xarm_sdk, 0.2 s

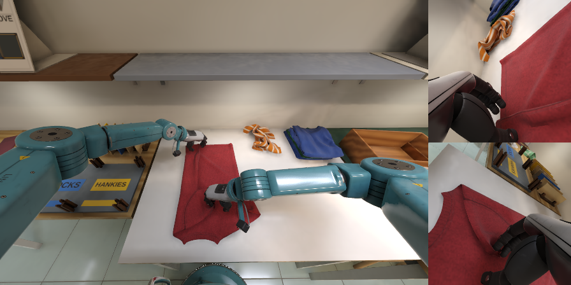R 354 -15 813, -4 -7 -100, 45 89 -8, 37, tips 15 21 124, 21 73 125, 4 73 126. L 638 83 813, 21 2 -98, -49 87 -9, 37, tips 15 -21 124, 21 -73 125, 4 -73 125. Base. Head 0 46. Camera 158 0 1340, 70 0 -72, 0 -100 0
right.set_servo_cartesian([353.9, -15.0, 812.6, -175.4, -0.1, 153.1])
right.set_gripper_position(331)
right.move_thumb(15.2, 20.5, 124.2)
right.move_index(21.1, 73.0, 125.4)
right.move_middle(3.9, 72.8, 125.6)
left.set_servo_cartesian([638.3, 82.9, 813.0, -174.8, 11.0, -149.7])
left.set_gripper_position(328)
left.move_thumb(15.3, -20.8, 124.1)
left.move_index(20.8, -73.0, 125.1)
left.move_middle(4.2, -72.8, 124.9)
base.move(0.0, 0.0, 0.0)
head.move(0.0, 45.8)

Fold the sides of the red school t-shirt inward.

right.set_servo_cartesian([352.6, -24.9, 813.5, -174.3, -0.2, 153.9])
right.set_gripper_position(332)
right.move_thumb(15.3, 20.1, 124.4)
right.move_index(21.1, 72.8, 125.4)
right.move_middle(3.8, 72.9, 125.6)
left.set_servo_cartesian([643.9, 74.8, 814.3, -172.5, 10.8, -147.4])
left.move_thumb(15.4, -20.6, 124.1)
left.move_index(20.8, -73.4, 124.9)
left.move_middle(4.5, -73.4, 125.1)
base.move(-0.1, 0.0, 0.0)
head.move(0.0, 45.6)
